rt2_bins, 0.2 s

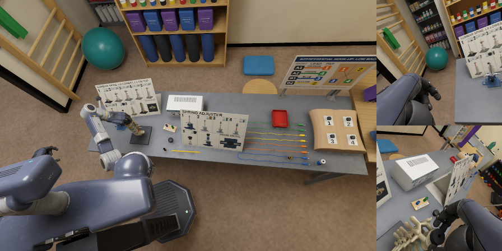R 523 -76 276, 0 0 -100, -19 -98 0, 29, tips 15 25 124, 24 70 125, 5 67 126, -10 43 56, -22 42 51. L 424 333 343, 17 -26 -95, -98 0 -17, 30, tips 15 -16 124, 15 -78 125, 7 -43 74, -10 -40 66, -21 -39 59. Base. Camera -120 -440 1305, 42 0 -91, -30 -94 -14

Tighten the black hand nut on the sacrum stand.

0 128 128 128 129 128 207 162 128 128 128 128 128 128 128 130 128 128 127 131 128 127 130 128 128 128 128 128 128 174 128 128 128 128 128 128 128 128 128 128 128 128 128 128 128 128 128 128
